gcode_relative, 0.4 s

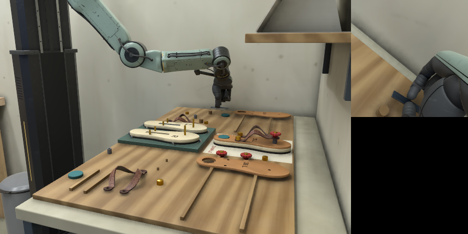R 483 471 35, 0 0 -100, -41 91 0, 0, tips 22 42 129, 25 68 131, 8 54 76, -13 51 67. Base. Camera 1212 -689 343, -63 74 -25, 76 65 0

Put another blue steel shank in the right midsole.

G91 G1 X5.0 Y-40.2 Z20.9 A0.2 B-0.3 C-16.2 S0.0
